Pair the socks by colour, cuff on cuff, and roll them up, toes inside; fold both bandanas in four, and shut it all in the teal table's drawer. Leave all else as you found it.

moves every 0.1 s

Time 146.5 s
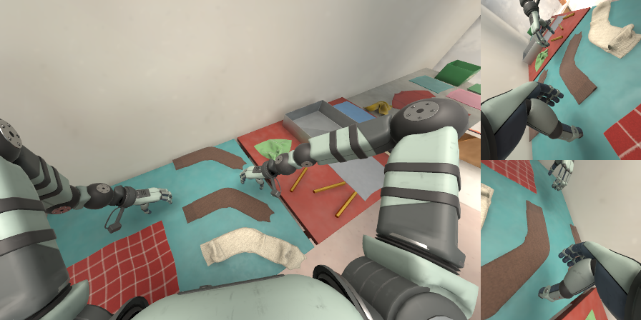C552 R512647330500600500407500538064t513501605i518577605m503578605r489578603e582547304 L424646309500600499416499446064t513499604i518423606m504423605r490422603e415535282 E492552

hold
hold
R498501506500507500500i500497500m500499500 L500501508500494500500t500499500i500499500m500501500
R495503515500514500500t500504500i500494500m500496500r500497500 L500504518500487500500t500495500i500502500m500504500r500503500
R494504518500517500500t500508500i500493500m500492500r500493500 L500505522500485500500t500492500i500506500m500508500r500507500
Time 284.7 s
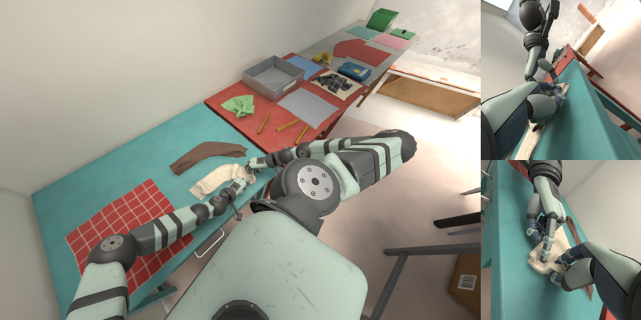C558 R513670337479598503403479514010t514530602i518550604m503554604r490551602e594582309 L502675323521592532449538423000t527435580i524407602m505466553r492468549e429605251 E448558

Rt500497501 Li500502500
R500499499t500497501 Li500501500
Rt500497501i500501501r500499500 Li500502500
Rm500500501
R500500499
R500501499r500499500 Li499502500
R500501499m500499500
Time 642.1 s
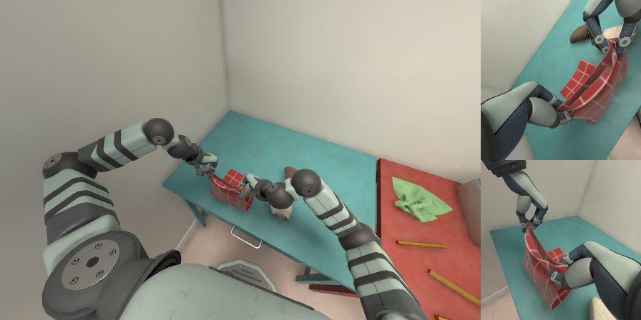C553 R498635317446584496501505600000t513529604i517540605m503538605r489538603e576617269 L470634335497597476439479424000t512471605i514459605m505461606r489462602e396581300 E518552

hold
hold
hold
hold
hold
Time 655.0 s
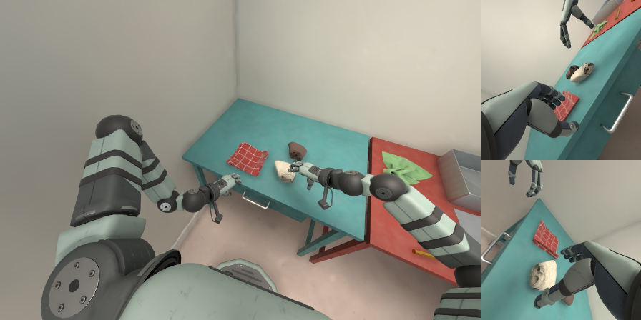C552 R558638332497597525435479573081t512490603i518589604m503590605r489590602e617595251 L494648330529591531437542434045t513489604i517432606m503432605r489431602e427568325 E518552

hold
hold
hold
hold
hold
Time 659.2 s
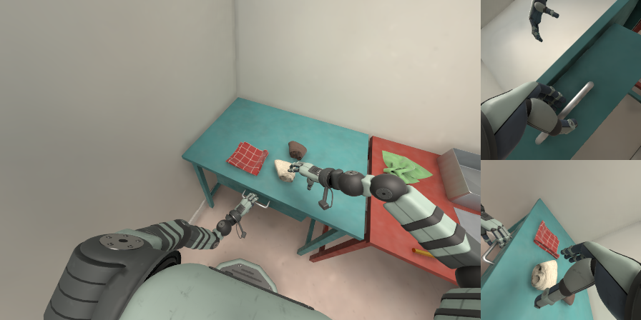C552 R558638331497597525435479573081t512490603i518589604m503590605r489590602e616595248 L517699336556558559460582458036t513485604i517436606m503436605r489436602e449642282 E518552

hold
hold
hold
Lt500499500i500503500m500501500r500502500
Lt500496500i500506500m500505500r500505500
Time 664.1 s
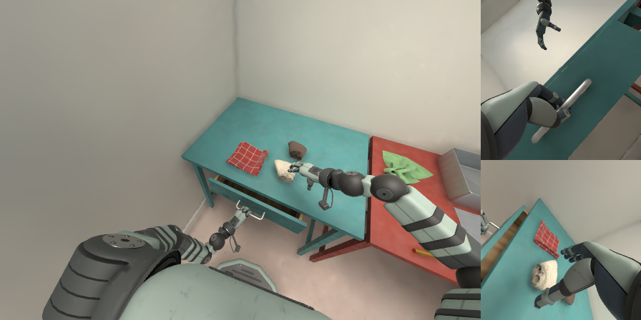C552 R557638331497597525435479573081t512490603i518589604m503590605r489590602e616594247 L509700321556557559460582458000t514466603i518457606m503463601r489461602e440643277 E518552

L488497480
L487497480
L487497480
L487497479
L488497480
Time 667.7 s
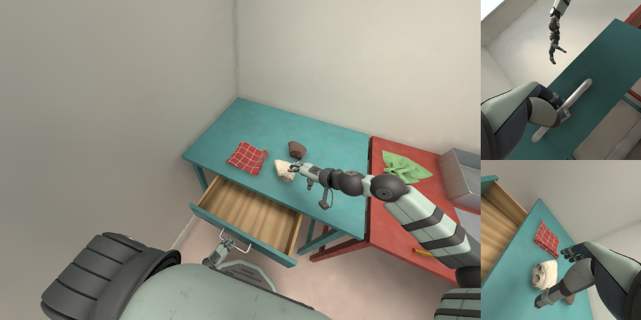C552 R557638331497597525435479573081t512490603i518589604m503590605r489590602e616594247 L490701286556557560461582458000t515466603i518457606m503463601r489461602e423644252 E518552

L492496492
L492497492
L492497492
L492497492501500500500
L492497492
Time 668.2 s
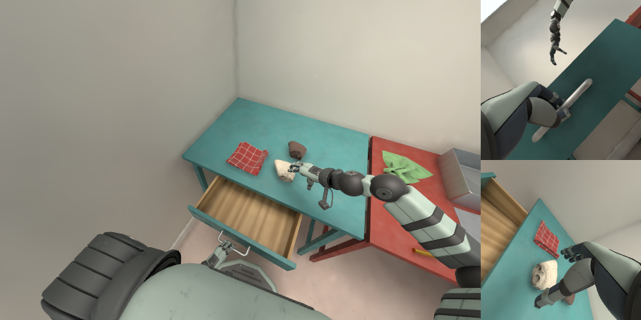C552 R557638331497597525435479573081t512490603i518589604m503590605r489590602e616595247 L489701284556557560461582459000t515466603i518457606m503463601r489461602e423643249 E518552

L492497492
L492497492
L492497492
L492497491
L491497491
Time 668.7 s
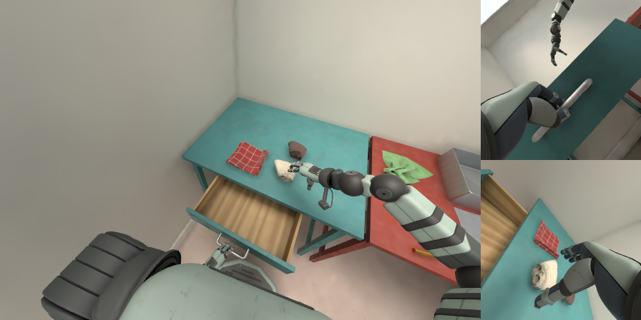C552 R557638331497597525435479573081t512490603i518589604m503590605r489590602e616595247 L487701281556557560461582459000t515466603i518457606m503463601r489461602e422643247 E518552

L492497492
L492497492
L492497492
L492497491501499500500
L492497492
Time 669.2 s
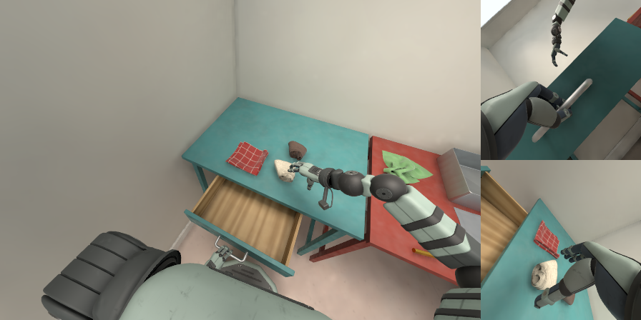C552 R557638331497597525435479573081t512490603i518589604m503590605r489590602e616595247 L486701278556556561462583459000t515466603i518457606m503463601r489461602e422643244 E518552

L492497492
L492497492
L492497492
L491497491
L491497491
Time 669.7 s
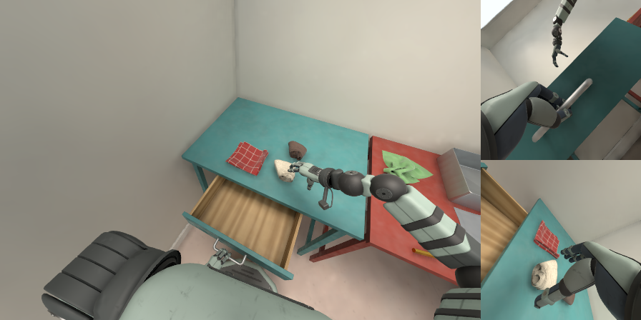C552 R557638331497597525435479573081t512490603i518589604m503590605r489590602e616595247 L484701275556556561462583459000t515466603i518457606m503463601r489461602e422642241 E518552

L492497492
L492497492
L492497492501500500500
L492498491
L492498492
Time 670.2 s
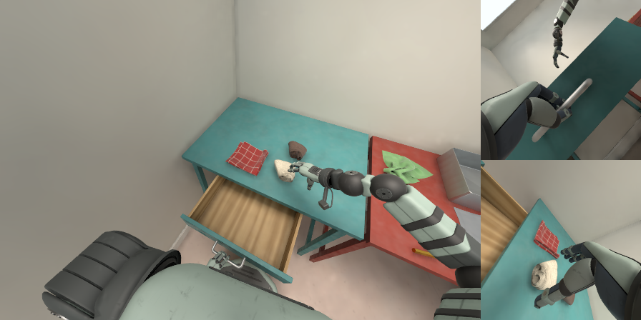C552 R557638331497597525435479573081t512490603i518589604m503590605r489590602e616595248 L483701272556556561462583459000t515466603i518457606m503463601r489461602e422642238 E518552

L492497491500500500500
L492498492
L492498492
L492498491
L491498491
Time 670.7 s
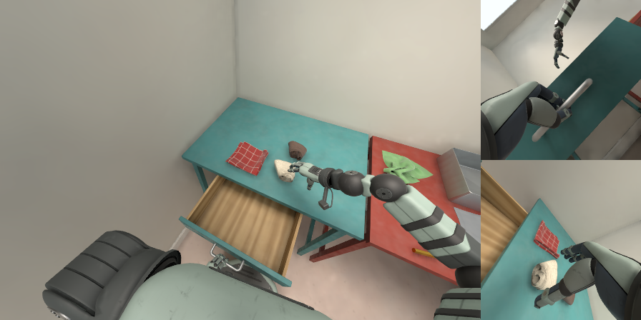C552 R557638331497597525435479573081t512490603i518589604m503590605r489590602e616595248 L481701270556556561462583458000t515466603i518457606m503463601r489461602e422641235 E518552

L492498491
L492498492
L492498492
L492498492
L492498492501500500500
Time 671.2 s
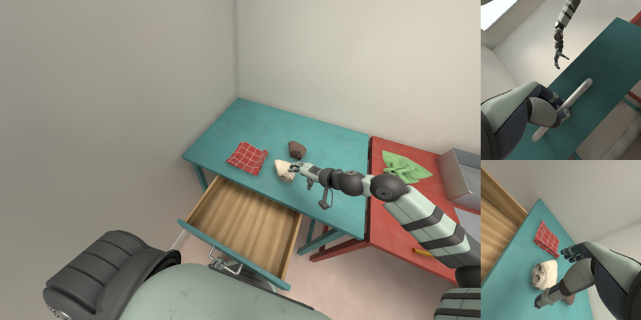C552 R558638331497597525435479573081t512490603i518589604m503590605r489590602e616595248 L480701267556556561462583458000t515466603i518457606m503463601r489461602e422640232 E518552

L492498493
hold
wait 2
L494498496
L493498494
L492498492
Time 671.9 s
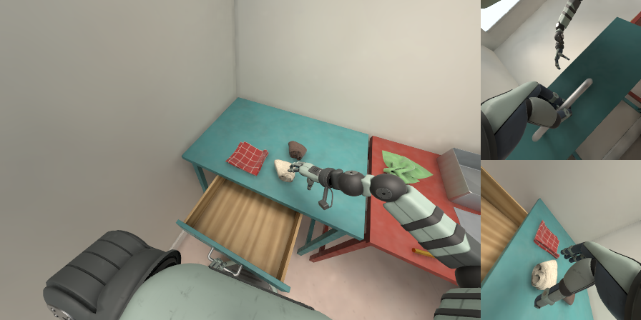C552 R557638332497597525435479573081t512490603i518589604m503590605r489590602e616595248 L480701266556556561463583459000t515466603i518457606m503463601r489461602e423640230 E518552

L491498491
L491498491
L491498492
L491498492
L492498492
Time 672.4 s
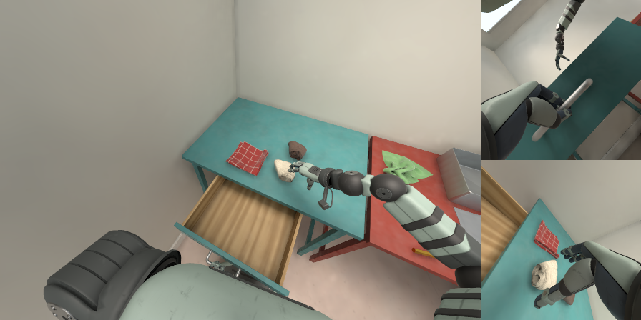C552 R557638332497597525435479573081t512490603i518589604m503590605r489590602e616595248 L478701263556556561463583459000t515466603i518457606m503463601r489461602e423639228 E518552

L491498492
L491498492
L491498492501499501500
L491498492
L491498491
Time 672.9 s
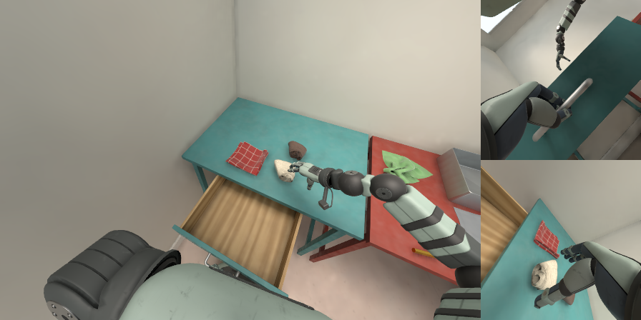C552 R557638332497597525435479573081t512490603i518589604m503590605r489590602e616595248 L477701260555556562463583459000t515466603i518457606m503463601r489461602e425639224 E518552

L491498492
L491498492
L492498492501500500500
L492498493
hold
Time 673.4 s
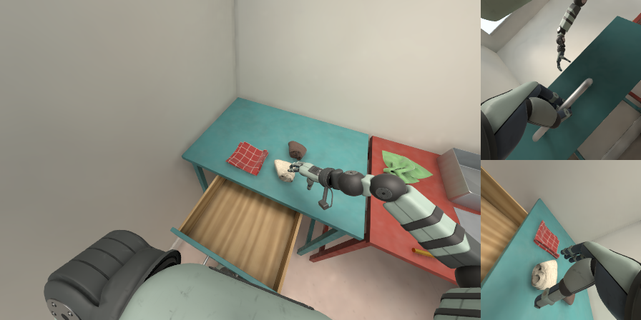C552 R557638332497597525435479573081t512490603i518589604m503590605r489590602e616595248 L475701258556555562463583459000t515466603i518457606m503463601r489461602e427638222 E518552

hold
hold
L499500499500500500500
hold
hold
hold
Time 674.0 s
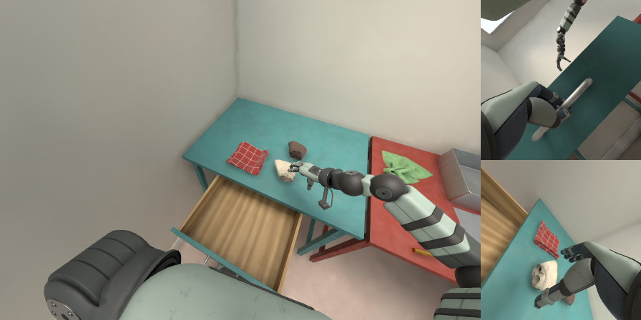C552 R558638332497597525435479573081t512490603i518589604m503590605r489590602e617595248 L476701258556555562463583459000t514466603i518457605m503464601r489461602e428638222 E518552

L499500500500500500500
hold
L499500499
hold
L498499499t502477488i498517492m500501499
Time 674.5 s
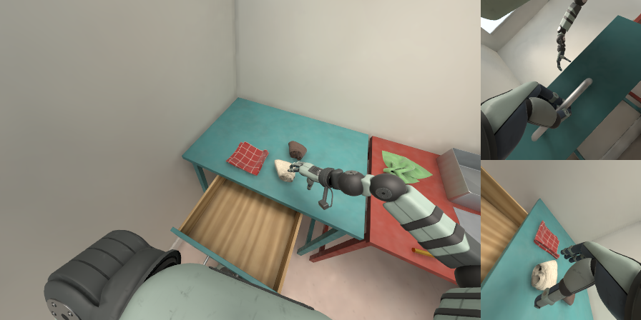C552 R558638332497597525435479573081t512490603i518589604m503590605r489590602e616595248 L476701258556555562464583458000t514465602i518457605m504464601r489461602e428638222 E518552

L496498498t500493498i499505498m500501500
L494497497501500501500t500501500i501500500m500499500
L494497497i500500499r500499500
Lt499499499i500500499m500499499r500498500
Lt499499499m500500499
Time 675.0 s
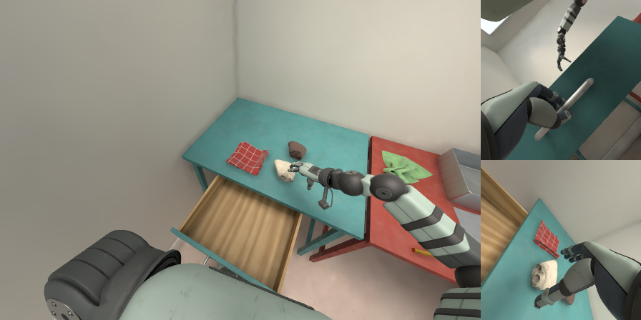C552 R558638332497597525435479573081t512490603i518589604m503590605r489590602e616595248 L475701258555555562463583459000t515469603i518455606m503461602r489461602e426638222 E518552

Lt500501499i500498500m500498499r500496500
Lt499506500i500491500m499490501r500491500
Lt498512500i500486499m500483501r500487501
Lt498516501i499485499m501482501r500486500
Lt499514501i500488500m502482502r500486500
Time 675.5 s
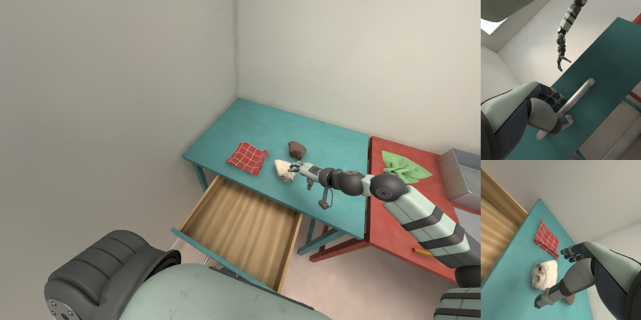C552 R558638332497597525435479573081t512490603i518589604m503590605r489590602e616595248 L475700257555555562463583459023t513479603i518442605m502445603r489448603e426638222 E518552

Lt500510501i500492501m501488502
Lt500504501m500494502r500490500
Lt500501500i500498500
Lt500499500
hold
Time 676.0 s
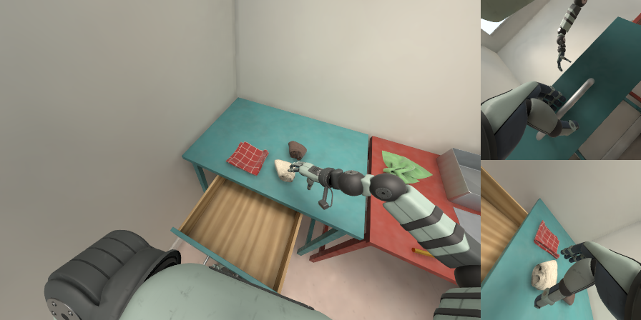C552 R558638332497597525435479573081t512490603i518589604m503590605r489590602e616595248 L475700257555555562463583459041t513488604i518434606m503434606r489435603e426638222 E518552

hold
hold
Le496497499
L500500500
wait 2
L499499499
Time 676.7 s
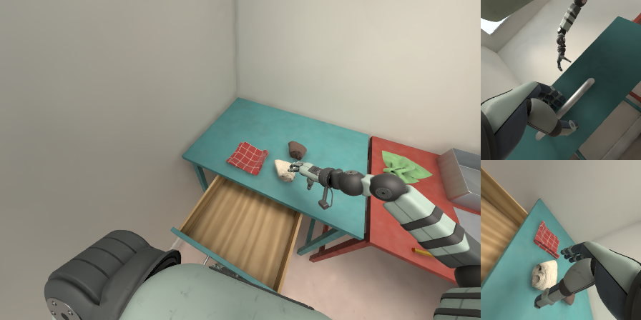C552 R558638332497597525435479573081t512490603i518589604m503590605r489590602e616595248 L475701258555555562463583459040t513487604i518434605m503434606r489434603e426637221 E518552

L495495496498503502500e475492507
R500499499 L491491493496506504500e457486515
L489490491495507505500e458485520
L489490491495507505500e465486522
L490490491495507504500
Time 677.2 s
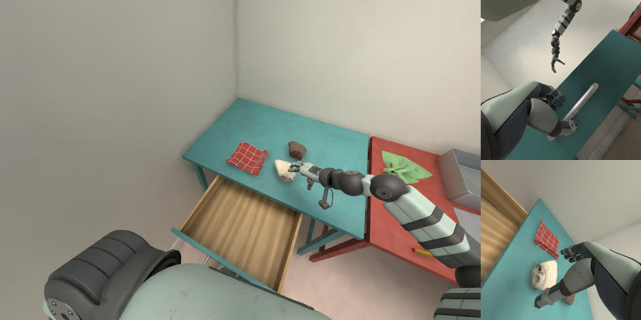C552 R558638332497597525435479573081t512490603i518589604m503590605r489590602e617595248 L470696254557564552452577457040t513487604i518434605m503434606r489434603e408631229 E518552

R501500499 L490488492495507504500
L486483499495506506500
L482477506495504507500
L481475509495504507500
L481474510495504507500
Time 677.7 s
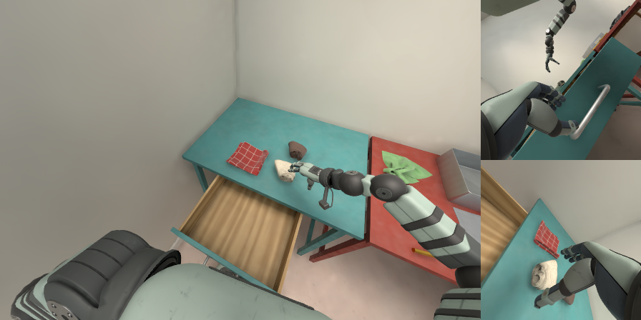C552 R558638332497597525435479573081t512490603i518589604m503590605r489590602e617595248 L462686256553575540439566456040t513487604i518434605m503434606r489434603e391618245 E518552

L482475510495504507500
L482475510495504507500
L482474510495503507500
L483475510495503507500
L482475511495504507500
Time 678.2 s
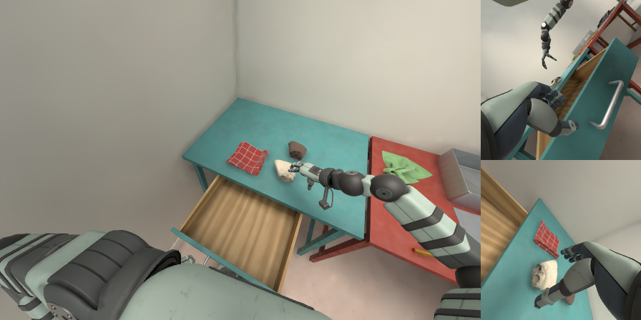C552 R558638332497597525435479573081t512490603i518589604m503590605r489590602e617595248 L451672261543586529428552454040t513487604i518434605m503434606r489434603e381598261 E518552

R501500499 L484476512495504506500
R506503497500499497500 L496481521497502504500
R512506495501497494500 L509488531498500502500
R515506495501497494500 L514491535499499502500
R516507495501497494500 L515491536499499502500
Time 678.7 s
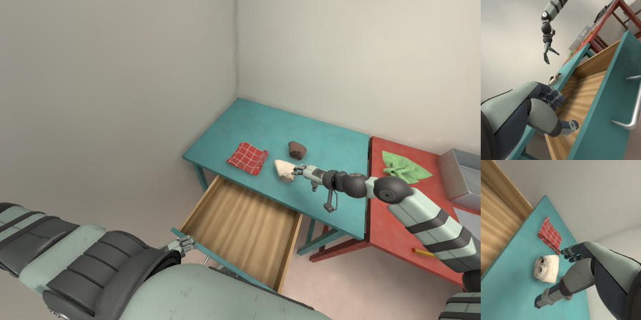C552 R564641330503597525431484571081t512490603i518589604m503590605r489590602e618594246 L453664276537590523424544453040t513487604i518434605m503434606r489434603e380582272 E518552

R515507494501497493500 L515491536
R515507494501497493500 L515490536499499501500
R514507495501497493500 L514491536499499502500
R515507495501497493500 L514491536499500502500
R515507495501497494500 L515491536499500502500e502494508
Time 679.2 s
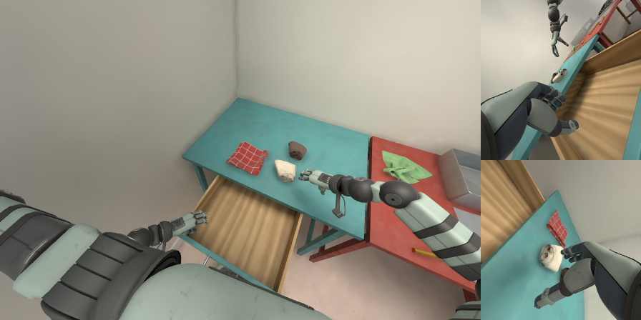C552 R572645328514595528425492566081t512490603i518589604m503590605r489590602e620592242 L461660298534591522423541450040t513487604i518434605m503434606r489434603e380576276 E518552

R515507494501496494500 L515490536e502497508
R515507494501496493500 L515491534499499501500
R515507495501497493500 L514491535499499502500
R514508495501497494500 L514492535
R515508494501497494500 L514491537500500502500
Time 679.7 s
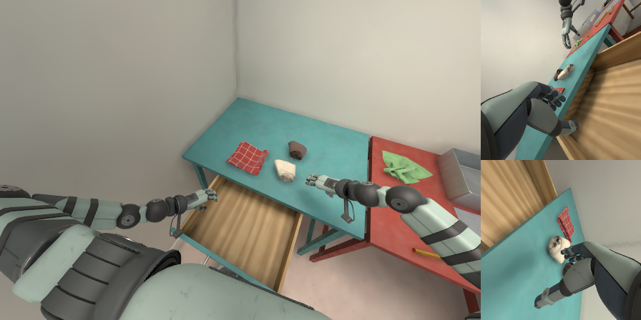C552 R580648326523592530421499561081t512490603i518589604m503590605r489590602e621591239 L468655316532593521423538448040t513487604i518434605m503434606r489434603e381576279 E518552

R515507494500497493500e501502494 L515491537500500502500
R515507495501497493500 L515491536499499502500
R514508495501497493500 L514491536499499502500e508522512
R514507495501497494500 L513491534499499502500e510519516
R508503496 L508494520
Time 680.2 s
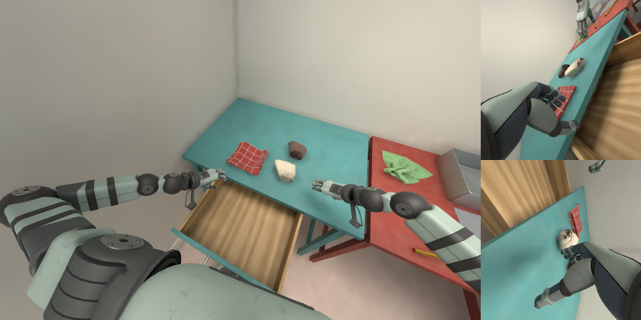C552 R588652323532589533418509556081t512490603i518589604m503590605r489590602e622592235 L476651336528594519423534446040t513487604i518434605m503434606r489434603e385587284 E518552

R503501498500500499500 L503498506
hold
hold
R499499499
hold
L500500499
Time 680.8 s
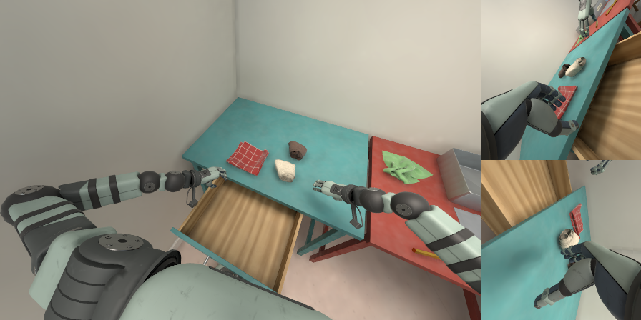C552 R588653323533588533418510556081t512490603i518589604m503590605r489590602e622592235 L476650338528594519423534446040t513487604i518434605m503434606r489434603e385588285 E518552

R500499499
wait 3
Rt500497499i500504498m500502499
Rt500490495i500511494m500507496r500504498
Rt499484491i500517490m500513492r500511493
Rt499483488i500519486m500514490r500514491
Rt498488490m500514490r500514490
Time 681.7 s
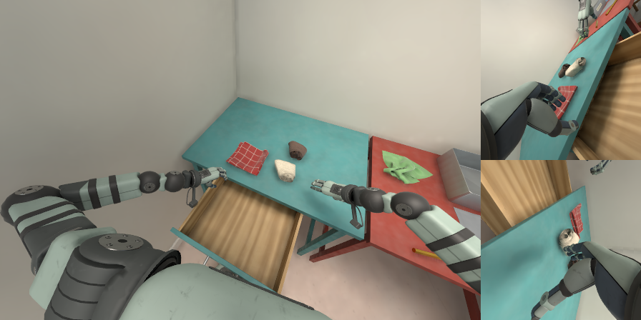C552 R589653323533588533418510556081t512476596i517603598m503601598r489599597e622592235 L476650338528594519423534446040t513487604i518434605m503434606r489434603e385588285 E518552

Ri500508492m500510492
Ri500503496r500508494
Rt501499499
Rt502499499r500503497 B500500501
B502501510
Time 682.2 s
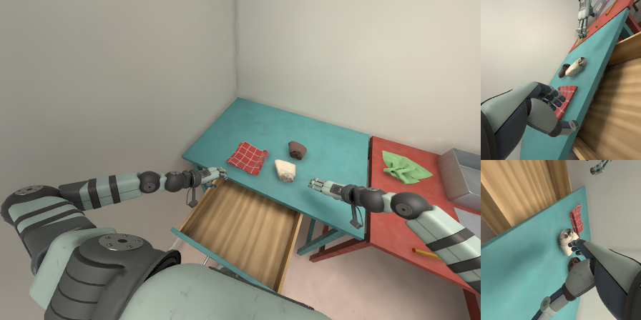C552 R589653323533588533418510556081t511469590i518610590m503611591r489611588e622592235 L476650338528594519423534446040t513487604i518434605m503434606r489434603e385588285 E518552

B504503527
B507506544
B509507555
B510508560
L499500499 B510507559
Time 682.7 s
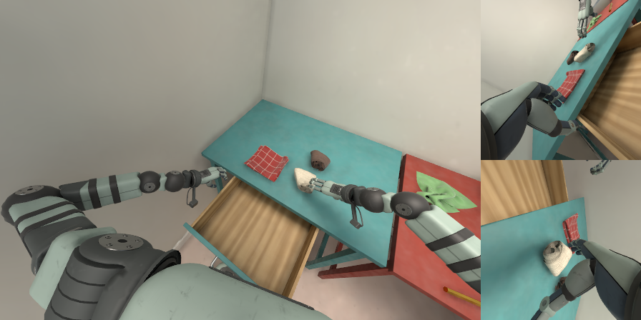C552 R589653323533588533418509556081t512469589i518610589m503611590r489611587e621592239 L476650338528594519423534446040t513487604i518434605m503434606r489434603e383588283 E518552

B508506550
B505504535
B503503518
hold
hold
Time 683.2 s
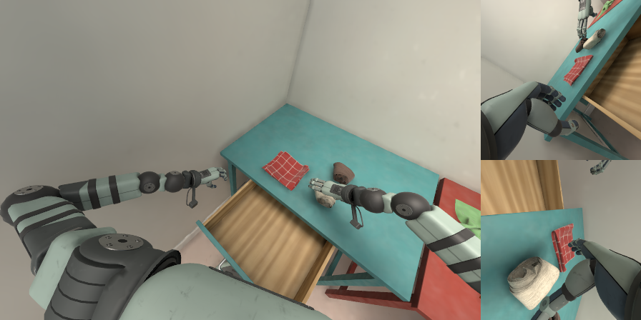C552 R589653323533588533418510556081t512469589i518610589m503611590r489611587e622592235 L476650338528594519423534446040t513487604i518434605m503434606r489434603e385588284 E518552

hold
hold
hold
R504508504501499501500t500501501i500500501m500499501r500499501
R509517508503498503500t500504504i500496504m500496504r500496504
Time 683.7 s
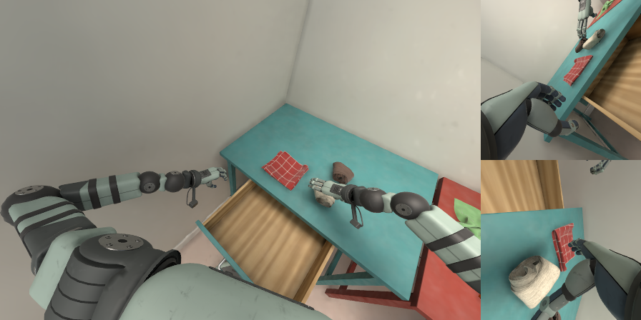C552 R589654324532588534418509556081t512469589i518610589m503611591r489611588e622592235 L476650338528594519423534446040t513487604i518434605m503434606r489434603e385588285 E518552

R510521510503498503500t500503502i500498502m500499501
R510521511503498503500t501500500i500499501r500499501
R510521510503498503500t500501500i500499500m500499500r500499501
R509519509503498503500t500503502i500496502m500497501
R506515507t499500500i500498501m500499501
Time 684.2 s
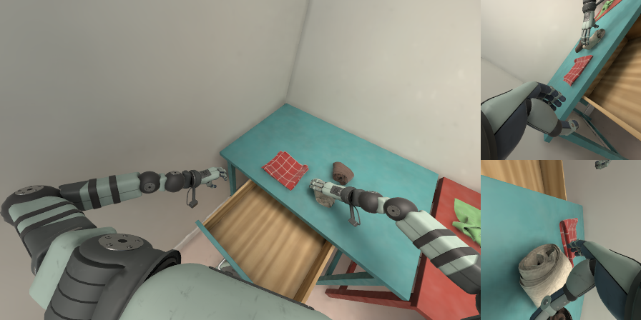C552 R594666330525588539415501553081t513472591i517606592m503608593r489608591e619597237 L476650338528594519423534446040t513487604i518434605m503434606r489434603e385588285 E518552

R504513504t500500501i500501500
R503511502t500504503i500498501m500499501
R503509501t501500500i500501500m500501500
R501506501t500505503i500497502m500498501
Rt500498499i500501500m500500501
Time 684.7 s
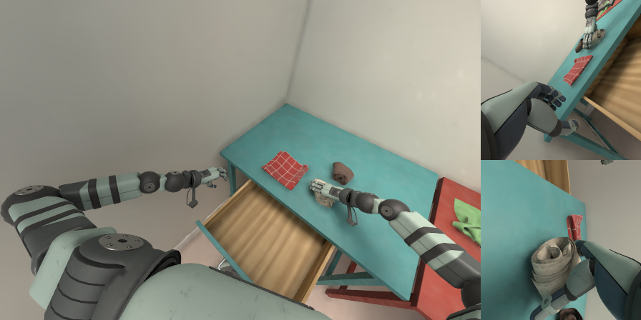C552 R596672332525588540415500553081t513474593i517606593m503607593r489607591e618600240 L476650338528594519423534446040t513487604i518434605m503434606r489434603e385588285 E518552

R500499499m500499501
hold
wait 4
Rt500501501i500498501m500498501r500497502
Rt500505503i500495504m500495504r500494504
Rt500508506i500491506m500492506r500491506
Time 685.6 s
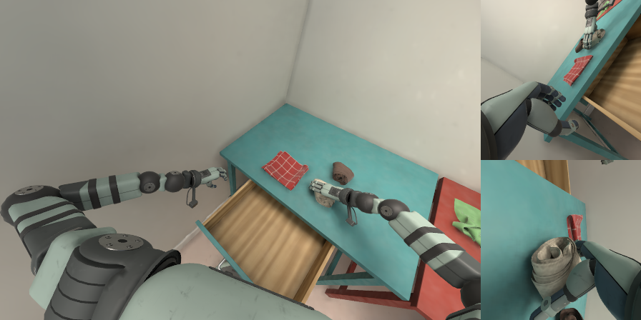C552 R596672332525588540415500553081t513473594i517604595m503605595r489605593e618600240 L476650338528594519423534446040t513487604i518434605m503434606r489434603e385588285 E518552

Rt500511507i500489507m500490507r500489507
Ri500489507m500489507r500489507
Rt500506503i500489506m500488505r500488505
Rt500505502i500489504m500488503r500488503
Rt500505502i500488502m500488501r500488501
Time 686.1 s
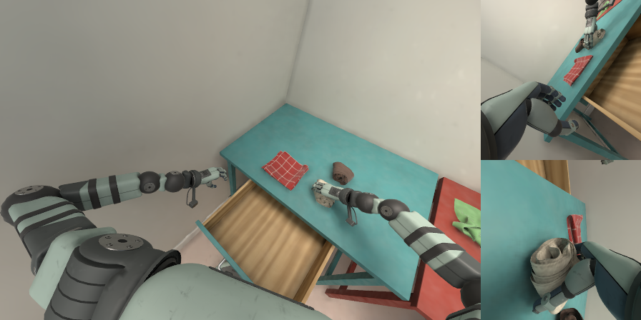C552 R596672332525588540415500553081t512484601i517590604m503591604r489590601e618600240 L476650338528594519423534446040t513487604i518434605m503434606r489434603e385588285 E518552

Rt500506503i500491501m500490501r500490500
Rt500507503i500492500m500490500r500490500
Rt500509502i500494500m500490500r500495500
Rt500510501i500495500m500495500r500494500
Rt500509500i500494500m500495500r500495500
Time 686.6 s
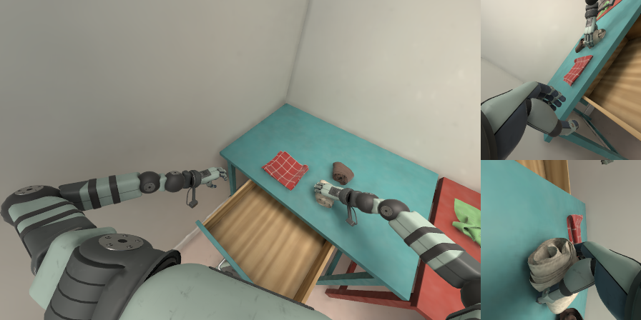C552 R596672332525588540415500553069t512494605i517576605m503575605r490576602e618600240 L476650338528594519423534446040t513487604i518434605m503434606r489434603e385588285 E518552

Rt500509500
Rt500505500
Rt500506500
Rt500505500
Ri500497500m500499500r500496500
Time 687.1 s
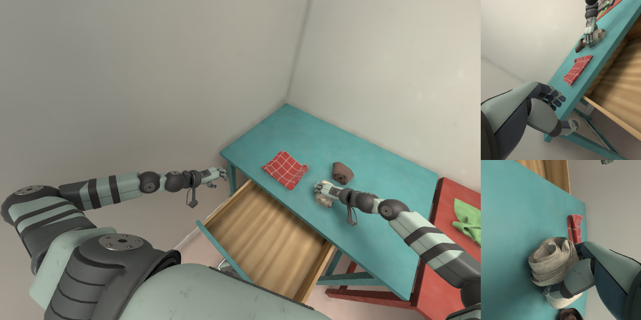C552 R596672332525588540415500553053t512506604i517571605m503571605r490571602e618600240 L476650338528594519423534446040t513487604i518434605m503434606r489434603e385588285 E518552

Rt500508500i500494500m500497500r500493500
Rt501512500i500491500m500495500r500493500
Rt501510500m500495500r500495500
Rt500506500m500495500r500495500
Ri500496500m500495500r500493500
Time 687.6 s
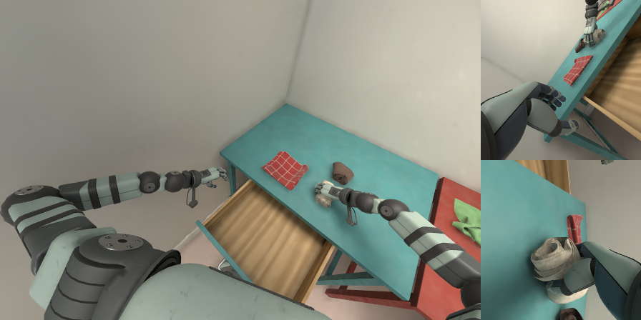C552 R596672332525588540415500553037t513515605i517563605m503565605r490563602e618600240 L476650338528594519423534446040t513487604i518434605m503434606r489434603e385588285 E518552

Rm500496500r500493500
Rm500497500
Ri501498500m500498500r500496500
Ri501498500m500498500r500496500
hold
Ri500498500
Rm500499500
Rr500498500
Rm500499500
Rr500497500
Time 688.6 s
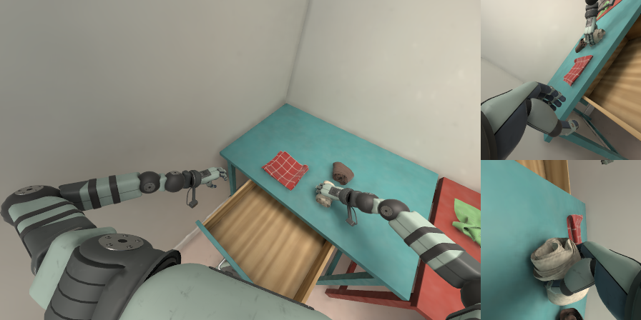C552 R596672332525588540415500553032t513515605i518560605m504559605r489555603e618600240 L476650338528594519423534446040t513487604i518434605m503434606r489434603e385588285 E518552

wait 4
Ri500499500
hold
hold
Rm500499500
hold
hold
Ri500498500
hold
hold
hold
Rr500498499
hold
hold
Rt500503499
hold
Rt500503500
hold
hold
R499494499e500501499
R498488498m500499500e501499497
